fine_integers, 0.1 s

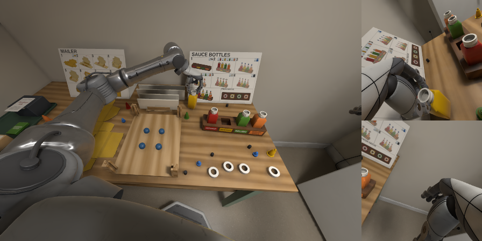R 539 -439 247, 0 0 -100, 100 0 0, 104, tips 9 -10 133, 25 112 135, 6 113 135, -11 113 131. L 705 148 121, 0 0 -100, -51 86 0, 22, tips 15 -29 134, 27 -69 135, 6 -66 134, -11 -44 65. Base. Camera 130 25 530, 62 22 -75, 33 -94 0
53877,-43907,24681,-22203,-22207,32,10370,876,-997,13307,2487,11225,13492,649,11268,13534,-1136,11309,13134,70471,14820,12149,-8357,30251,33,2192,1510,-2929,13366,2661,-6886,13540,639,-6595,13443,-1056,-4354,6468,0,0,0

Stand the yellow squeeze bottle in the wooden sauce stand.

53839,-43907,24711,-22214,-22217,43,10370,877,-993,13308,2491,11221,13493,655,11266,13535,-1140,11305,13136,70006,13676,16323,-8620,30188,46,736,1710,-5477,12517,2349,-5286,12992,635,-5595,12998,-1057,-4464,6164,9,-4,0
